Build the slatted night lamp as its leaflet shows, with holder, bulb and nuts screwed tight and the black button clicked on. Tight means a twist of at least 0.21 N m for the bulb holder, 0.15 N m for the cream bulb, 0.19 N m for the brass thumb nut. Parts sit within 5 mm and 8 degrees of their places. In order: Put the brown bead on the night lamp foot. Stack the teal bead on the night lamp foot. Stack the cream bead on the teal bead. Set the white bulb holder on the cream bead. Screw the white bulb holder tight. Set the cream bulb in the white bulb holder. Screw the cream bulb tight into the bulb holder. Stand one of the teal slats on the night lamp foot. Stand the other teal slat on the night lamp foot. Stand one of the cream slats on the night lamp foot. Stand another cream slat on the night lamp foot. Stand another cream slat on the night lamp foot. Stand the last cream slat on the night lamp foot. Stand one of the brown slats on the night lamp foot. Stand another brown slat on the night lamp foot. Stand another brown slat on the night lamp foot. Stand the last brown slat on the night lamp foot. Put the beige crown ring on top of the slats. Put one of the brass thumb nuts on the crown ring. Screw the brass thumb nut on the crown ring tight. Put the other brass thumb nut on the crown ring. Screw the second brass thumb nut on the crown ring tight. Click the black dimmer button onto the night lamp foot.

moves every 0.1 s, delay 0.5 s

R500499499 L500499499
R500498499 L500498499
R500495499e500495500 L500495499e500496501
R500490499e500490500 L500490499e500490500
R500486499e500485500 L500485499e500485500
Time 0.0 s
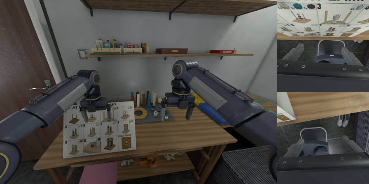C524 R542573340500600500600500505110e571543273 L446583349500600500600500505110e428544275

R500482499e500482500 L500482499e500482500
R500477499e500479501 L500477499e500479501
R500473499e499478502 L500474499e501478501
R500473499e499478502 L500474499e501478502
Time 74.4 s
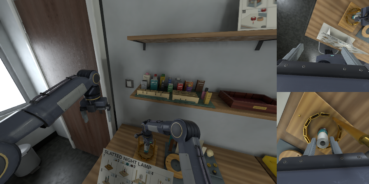C524 R516681382500600500438500578032e550578327 L446583349500600500600500505110e428544275

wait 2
R500499499500523500500
R500499499500546500500
R500499499500555500500
R500499499500556500500
R500499499500556500500
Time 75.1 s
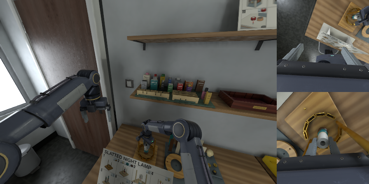C524 R516681382500600500435500576032e551578327 L446583349500600500600500505110e428544275

R500499499500555500500
R500499499500556500500e479496496
R500499499500556500514
R500499499500555500507
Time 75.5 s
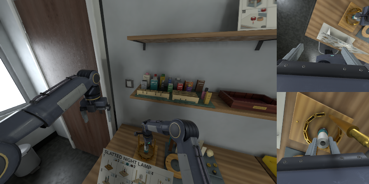C524 R516681382500600500503500600032e545576326 L446583349500600500600500505110e428544275

R500499499500548500500
R500499499500510500500
R500499499500469500500
R501499499500448500500
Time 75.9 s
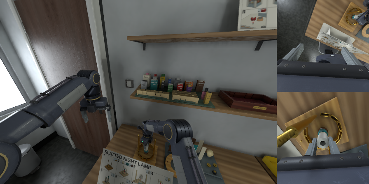C524 R516681382500600500581500558032e537574324 L446584349500600500600500505110e428544275

R501499499500444500500
R501499499500444500500
R501499499500444500500
R500499499501445500500
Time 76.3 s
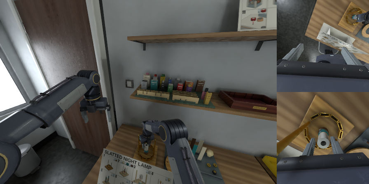C524 R515681382500600500585500552039e536574323 L446584349500600500600500505110e428544275

R500499499501444500488
R500499499500443500500
R501500499500451500500
R500500499500489500500
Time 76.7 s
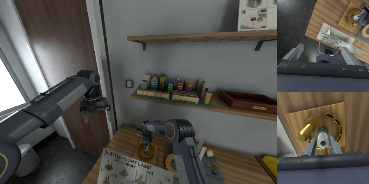C524 R516681382500600500521500598039e543575325 L446584349500600500600500505110e428544275

R500499499500531500500
R500499499500552500500
R500499499500556500500
R500499499500557500493
